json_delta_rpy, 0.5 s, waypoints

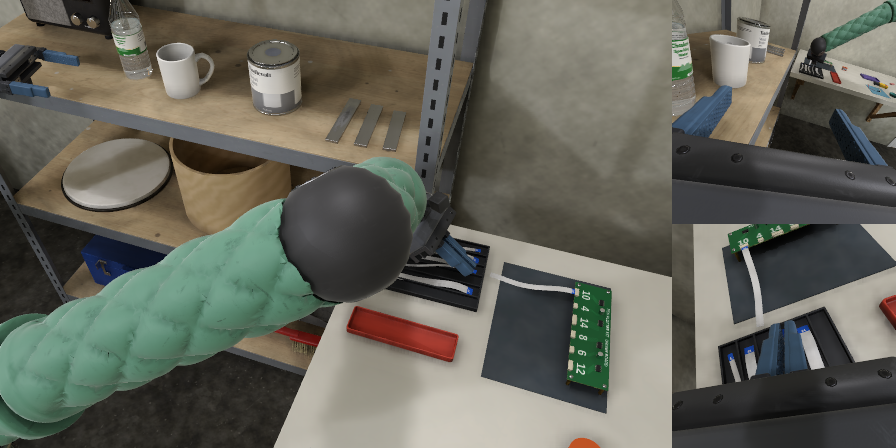R 576 -803 42, -18 -80 -57, -98 21 1, 4. L 728 66 187, 10 -99 -7, -100 -10 1, 110. Camera -126 -773 831, 67 20 -72, 28 -96 -1

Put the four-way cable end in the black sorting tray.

{"right": {"position": {"x": -0.1, "y": -6.7, "z": -14.9}, "rotation": {"roll": 0.0, "pitch": 0.0, "yaw": 0.1}, "grip": 0.00}, "left": {"position": {"x": -0.2, "y": -0.4, "z": 0.3}, "rotation": {"roll": -0.1, "pitch": -0.1, "yaw": 0.0}}}
